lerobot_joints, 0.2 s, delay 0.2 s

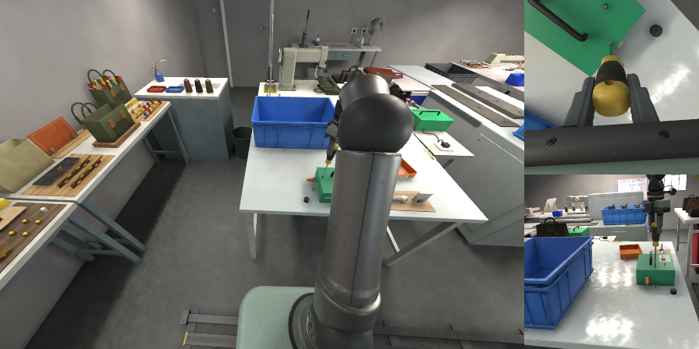R joints -1 29 -19 81 9 72 118, 588 -123 258, -1 -1 -100, -68 74 0, 31. Torso joints 452. Base. Camera 12 152 705, 69 2 -72, 2 -100 0
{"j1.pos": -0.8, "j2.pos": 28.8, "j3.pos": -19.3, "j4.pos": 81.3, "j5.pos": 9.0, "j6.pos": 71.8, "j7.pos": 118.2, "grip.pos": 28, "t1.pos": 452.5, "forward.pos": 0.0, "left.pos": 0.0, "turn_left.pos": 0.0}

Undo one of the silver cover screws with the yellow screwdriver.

{"j1.pos": 5.6, "j2.pos": 27.8, "j3.pos": -9.6, "j4.pos": 82.1, "j5.pos": 4.2, "j6.pos": 70.5, "j7.pos": 72.4, "grip.pos": 20, "t1.pos": 452.1, "forward.pos": 0.0, "left.pos": 0.1, "turn_left.pos": 0.0}
